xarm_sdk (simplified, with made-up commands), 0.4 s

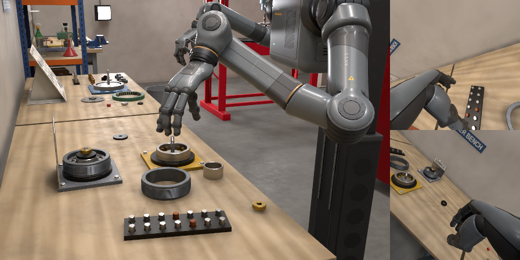R 357 -467 267, 0 -1 -100, 95 33 0, 17, tips 17 30 124, 25 63 125, 6 63 125, -13 40 67. L 473 299 239, 0 -1 -100, -70 -72 1, 96, tips 17 13 122, 29 -106 123, 6 -107 125, -18 -107 121. Camera 574 1158 492, -15 -94 -30, -99 15 0
right.set_servo_cartesian([356.5, -467.2, 266.8, -180.0, 0.4, 109.0])
right.set_gripper_position(147)
right.move_thumb(16.8, 29.9, 123.6)
right.move_index(25.0, 63.5, 124.8)
right.move_middle(5.6, 62.6, 125.0)
right.move_ring(-13.1, 40.4, 66.8)
left.set_servo_cartesian([473.0, 299.2, 239.3, 179.6, -0.6, -44.3])
left.set_gripper_position(850)
left.move_thumb(16.9, 12.6, 122.0)
left.move_index(29.1, -106.0, 123.5)
left.move_middle(5.6, -106.9, 124.6)
left.move_ring(-18.0, -107.0, 121.0)

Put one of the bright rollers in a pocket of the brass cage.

right.set_servo_cartesian([356.5, -467.2, 266.7, -180.0, 0.4, 109.0])
right.move_thumb(17.5, 30.2, 123.6)
right.move_index(24.7, 63.1, 124.8)
right.move_ring(-13.3, 40.4, 66.9)
left.set_servo_cartesian([473.0, 299.0, 239.2, 179.6, -0.6, -44.4])
left.set_gripper_position(698)
left.move_middle(5.6, -54.4, 99.6)
left.move_ring(-13.4, -53.2, 102.7)
